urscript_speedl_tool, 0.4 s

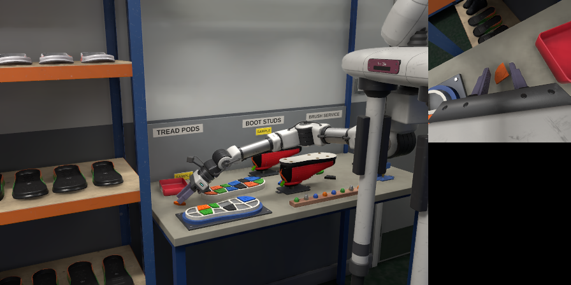R -140 570 1445, -74 67 -9, -12 -1 99, 42. Base. Camera 597, 0 23 97, 100 2 0

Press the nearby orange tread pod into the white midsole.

speedl(in_tool([-0.004, 0.001, 0.009, 0.00, 0.00, 0.00]), a=5)
rq_move(159)
set_base([0.000, 0.000, 0.000])
